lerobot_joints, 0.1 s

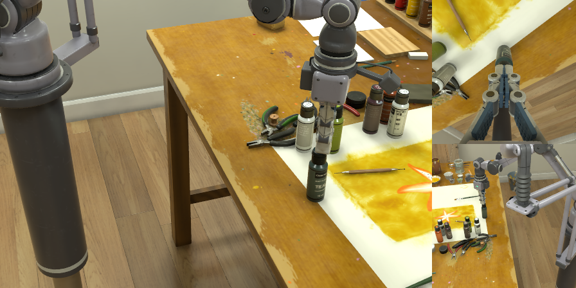R joints -9 44 123 0 90 0, 549 90 119, 0 0 -100, 16 -99 0, 0. Camera 755 -719 695, -37 73 -58, 89 45 0
{"j1.pos": -9.3, "j2.pos": 43.9, "j3.pos": 123.5, "j4.pos": -0.1, "j5.pos": 90.0, "j6.pos": 0.0, "grip.pos": 0}

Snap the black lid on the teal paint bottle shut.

{"j1.pos": -9.3, "j2.pos": 44.4, "j3.pos": 124.2, "j4.pos": -0.1, "j5.pos": 90.1, "j6.pos": 0.0, "grip.pos": 0}
